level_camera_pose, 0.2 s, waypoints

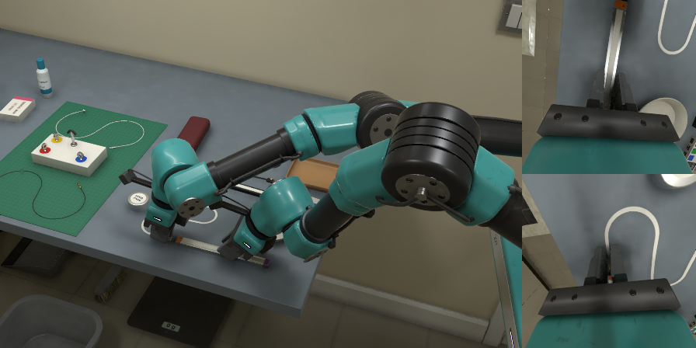R -171 918 939, -20 98 5, 30 1 96, 10. L -28 911 893, -56 81 17, 30 0 96, 17. Camera 1754, 2 63 78, 100 -4 0
R457730485480598505530501596010 L493728473444581517530500596017

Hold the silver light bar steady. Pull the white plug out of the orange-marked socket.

R456730485479598505530501596000 L493728473444581517530500596000
